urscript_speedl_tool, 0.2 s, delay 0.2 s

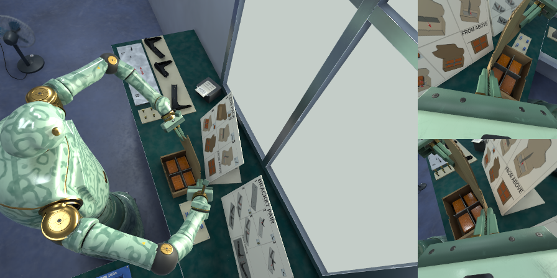R 67 1211 449, 2 61 80, 100 -1 -2, 2. L -24 1209 681, 55 61 -56, -72 1 -69, 2. Base. Camera 2177, 8 87 49, 100 -9 0

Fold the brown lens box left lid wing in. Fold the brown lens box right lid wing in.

speedl(in_tool([-0.001, -0.026, 0.000, -0.55, 0.04, 0.36]), a=5) # right
rq_move(255) # right
speedl(in_tool([-0.007, 0.026, 0.001, 0.59, 0.03, -0.39]), a=5) # left
rq_move(255) # left
set_base([0.000, 0.000, 0.00])
